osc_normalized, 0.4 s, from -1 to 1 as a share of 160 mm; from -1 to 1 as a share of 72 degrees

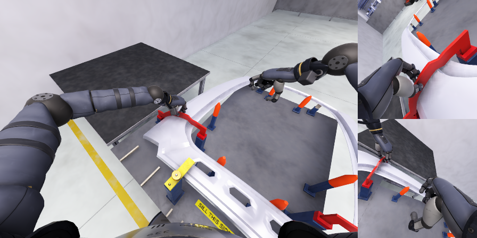R 533 -319 423, 7 5 -100, 81 58 9, 34, tips 15 13 109, 15 81 110, 7 43 74, -10 40 66, -21 39 60. L 603 -1 238, 9 -3 -100, -60 79 -8, 5, tips 15 -41 124, 24 -62 125, 6 -58 125, -10 -43 56, -22 -42 51. Base. Head 0 50. Camera 127 0 759, 64 0 -77, 0 -100 0

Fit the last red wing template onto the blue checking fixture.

[0.000, 0.000, 0.000, 0.000, 0.000, 0.000, 0.29, 0.000, 0.000, 0.000, 0.000, 0.000, 0.000, 0.000, 0.000, 0.000, 0.000, 0.000, 0.000, 0.000, 0.000, 0.000, 0.000, 0.000, 0.000, 0.000, 0.000, 0.000, 0.62, -0.002, 0.079, 0.005, -0.001, -0.058, 0.001, 0.001, -0.060, 0.005, 0.000, 0.004, 0.007, -0.002, 0.004, 0.012, 0.000, 0.000, 0.000, 0.000, 0.000]
